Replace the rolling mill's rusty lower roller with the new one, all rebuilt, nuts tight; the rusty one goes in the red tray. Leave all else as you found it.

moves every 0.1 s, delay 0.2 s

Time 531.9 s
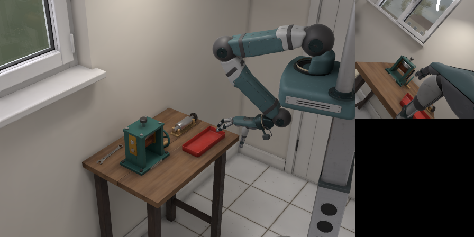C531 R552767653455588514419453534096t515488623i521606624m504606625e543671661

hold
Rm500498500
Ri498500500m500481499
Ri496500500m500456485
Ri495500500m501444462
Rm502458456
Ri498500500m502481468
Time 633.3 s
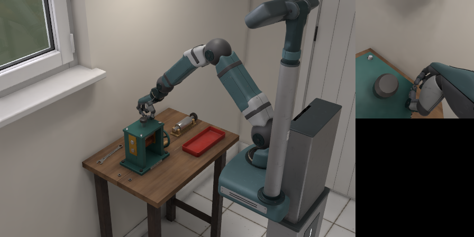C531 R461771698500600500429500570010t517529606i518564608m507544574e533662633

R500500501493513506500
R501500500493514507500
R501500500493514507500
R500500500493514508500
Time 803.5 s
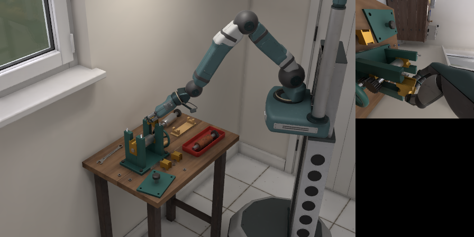C531 R468766691438564545441499419022t516527624i524564626m506564625e567658700

R500519501499501498500
R499518501
R499517500499501499500
R499516500
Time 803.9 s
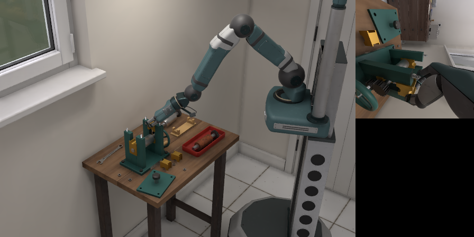C531 R468774692440566545440500420022t516527624i524564626m506564625e562662700

R499513500
R500511501
R500508501t503526491i497484494m499490496
R499505500
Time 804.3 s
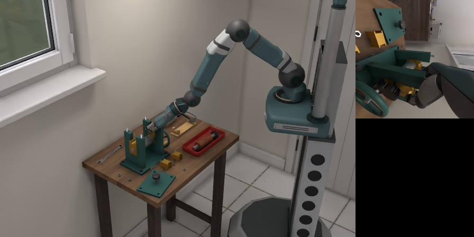C531 R467781692441567545439500421022t516527624i524564626m506564625e558667699

hold
hold
R500500500500500500500
hold
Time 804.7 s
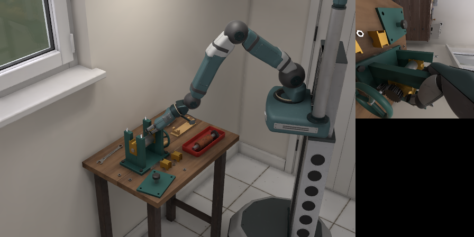C531 R467783692441567545439499421022t516526624i524563625m506563625e557668699

hold
hold
R500499500
hold
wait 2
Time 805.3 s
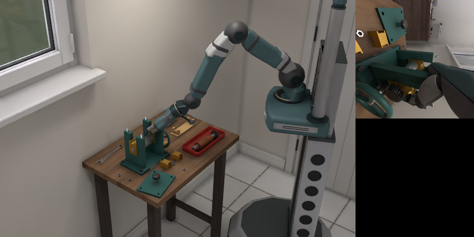C531 R467783692441567545439499421022t516526624i524563625m506563625e557668699

Rt502525492i498486495m500492497
R500500500t501512497i499493498m500496499
Rt500499500i500501500m499500500
Rt500498500i500502500m500502500
Rt500496500i500504500m500504500
Rt500492500i500511500m500511500
Ri500513500m500510500
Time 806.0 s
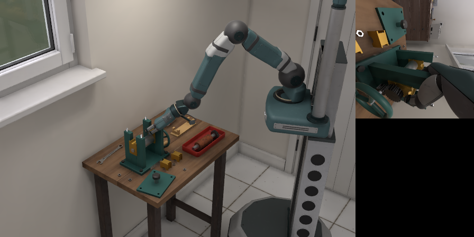C531 R467783692441567545439499421026t516524625i524564625m506565625e557668699

Rt499496500i500508500
Rt499500500i500502500
hold
hold
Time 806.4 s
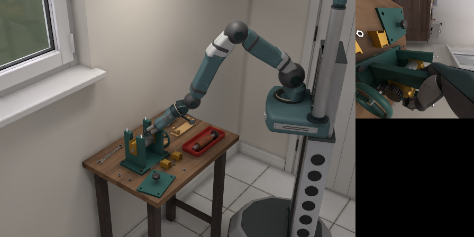C531 R467783692441567545439499421044t516517625i524576625m506575625e557668699

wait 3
R500489501t500493500i500507500m500507500
R500477501500500499500i500509500
R500463502499501499500i500507500
R501456505498502499500i500502500
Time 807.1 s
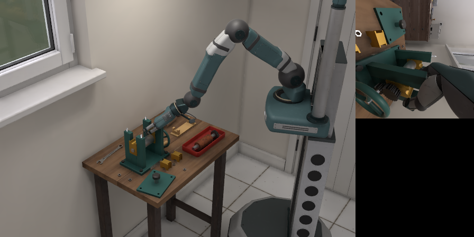C531 R467779692441567545439500421049t515515625i524579625m506579625e558667699

R503461514495506497500
R505473522491511495500
R505487526490513494500
R506497528490513494500
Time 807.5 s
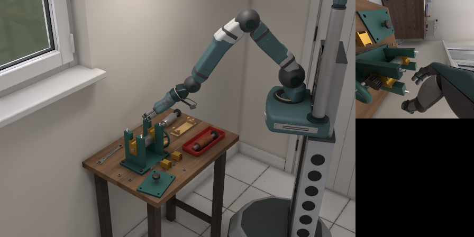C531 R468763696446572545434497425057t515511625i524583625m506582625e568656701

R506501528490514494500
R506501527489514495500
R506501527490514495500
R506502528490514495500
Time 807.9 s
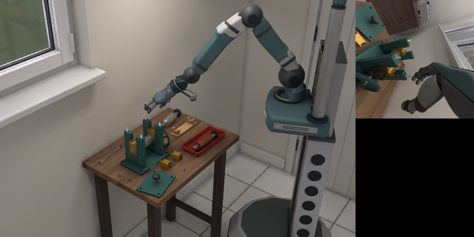C531 R472762707462583542420493441057t515511625i524583625m506582625e572653706

R506502528490514496500
R506502527490514496500
R506502527491514496500
R505502527491515496500
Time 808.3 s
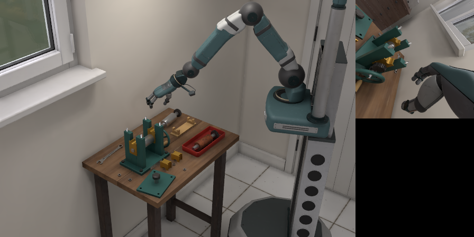C531 R475763718476591535409491460057t515511625i524583625m506582625e573652710

R506502527491515497500
R507502527491515497500
R507502527491515497500
R506502527491515497500
